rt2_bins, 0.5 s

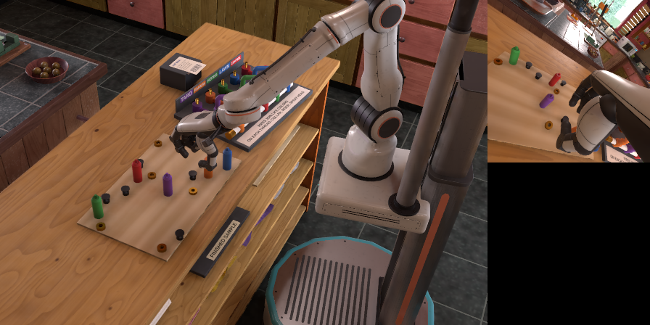R 542 224 131, 4 -3 -100, 91 -41 5, 24, tips 23 34 154, 24 96 157, 9 62 105, -14 57 94, -31 55 85. Base. Camera 160 1437 1234, 15 -74 -65, -97 -23 5

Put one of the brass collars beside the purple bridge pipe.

0 136 224 120 128 129 182 222 129 131 128 128 126 128 128 129 128 128 129 128 129 128 128 128 128 128
